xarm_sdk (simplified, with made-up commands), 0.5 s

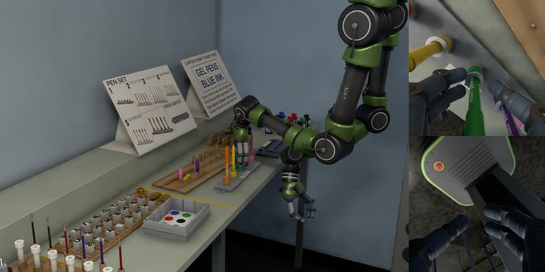R 248 43 735, -50 -6 -87, -45 -84 31, 17, tips 0 -18 145, 12 16 147, -12 16 147. L 518 45 915, 1 -1 -100, 64 -77 2, 24, tips 0 21 145, 12 -20 146, -12 -20 147. Base. Camera -111 1621 1545, 42 -86 -30, -90 -44 0
right.set_servo_cartesian([248.3, 43.0, 735.4, 160.0, 22.9, -36.0])
right.set_gripper_position(113)
right.move_thumb(0.0, -17.6, 145.2)
right.move_index(11.5, 16.2, 146.6)
right.move_middle(-11.5, 16.1, 146.6)
left.set_servo_cartesian([518.3, 45.2, 914.9, 179.1, -0.3, 39.8])
left.set_gripper_position(161)
left.move_thumb(0.0, 21.2, 145.5)
left.move_index(11.5, -19.7, 146.1)
left.move_middle(-11.5, -19.7, 146.6)
base.move(0.0, 0.0, 0.0)

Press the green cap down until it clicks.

right.set_servo_cartesian([249.7, 43.2, 735.3, 159.9, 23.0, -36.0])
right.set_gripper_position(114)
right.move_middle(-11.5, 16.0, 146.1)
left.set_servo_cartesian([516.8, 47.2, 1000.0, 179.7, 0.0, 39.7])
left.set_gripper_position(162)
left.move_thumb(0.0, 20.7, 145.4)
left.move_index(11.5, -19.1, 146.1)
left.move_middle(-11.5, -20.2, 146.6)
base.move(0.1, 0.0, 0.0)
